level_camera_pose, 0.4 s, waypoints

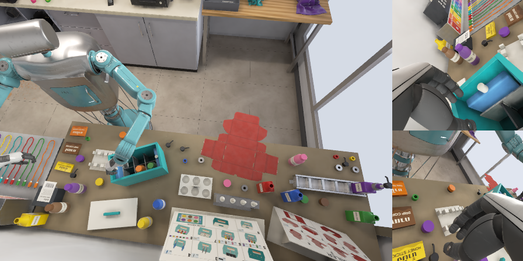R -898 943 212, 1 100 1, 89 -1 46, 16, tips 15 31 124, 21 62 125, 4 62 125. L -408 952 175, 4 99 -10, 92 0 39, 42, tips 15 -18 125, 21 -76 126, 4 -76 125. Base. Camera 1205, -1 93 38, 100 1 0
R275736303501600501589499546016t500500500i500500500m500500500 L398738294504599490592500539042t500500500i500500500m500500500 B500500500

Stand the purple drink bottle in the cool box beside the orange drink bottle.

Rt500500499 L362738285506596474595502530042t500501500
